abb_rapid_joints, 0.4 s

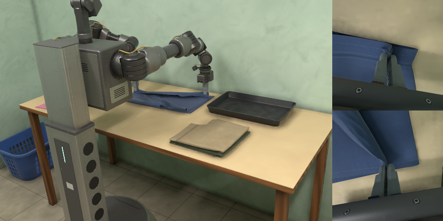R joints 96 7 -131 43 -64 32 -139, 686 -240 49, 0 -1 -100, 100 0 0, 2. L joints 99 20 -118 88 -65 9 68, 565 191 41, 0 0 -100, 100 -1 0, 5. Torso joints 660. Base. Camera -1028 -1250 797, 73 56 -39, 58 -81 -6
T_ROB_R: MoveAbsJ [95.6,7.2,-131.3,42.9,-64.1,32.5,-138.8], vmax, fine, tool0;
T_ROB_R: g_MoveTo 2.3;
T_ROB_L: MoveAbsJ [98.9,20.3,-118.2,88.5,-64.8,8.9,67.7], vmax, fine, tool0;
T_ROB_L: g_MoveTo 5.1;
Set_torso [660.5];
Set_base [0.0,0.0,0.0];

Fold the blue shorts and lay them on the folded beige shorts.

T_ROB_R: MoveAbsJ [92.4,4.1,-135.4,35.7,-61.8,36.6,-140.0], vmax, fine, tool0;
T_ROB_R: g_MoveTo 0.0;
T_ROB_L: MoveAbsJ [98.1,20.0,-118.5,87.3,-64.3,8.7,66.9], vmax, fine, tool0;
T_ROB_L: g_MoveTo 0.0;
Set_base [-0.1,0.0,0.0];
